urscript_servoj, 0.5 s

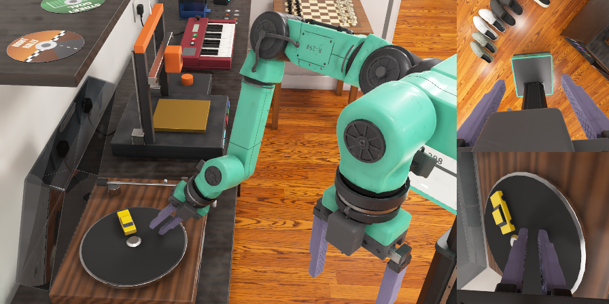R joints 30 94 -99 99 -10 -36 54, 323 -552 91, 41 -49 -77, -50 59 -64, 15. L joints 116 18 -89 104 116 -93 87, 389 -32 429, 0 0 -100, 0 -100 0, 80. Torso joints 843. Camera 738 153 907, -53 -60 -60, -75 66 0
servoj([0.5310, 1.6328, -1.7292, 1.7328, -0.1783, -0.6267, 0.9345]) # right
rq_move(207) # right
servoj([2.0218, 0.3146, -1.5513, 1.8232, 2.0243, -1.6149, 1.5264]) # left
rq_move(0) # left
set_torso([0.843])

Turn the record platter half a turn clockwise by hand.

servoj([0.6060, 1.4447, -1.6229, 1.7286, 0.0908, -0.7947, 0.6497]) # right
rq_move(205) # right
servoj([2.0202, 0.3064, -1.5522, 1.8127, 2.0231, -1.6160, 1.5237]) # left
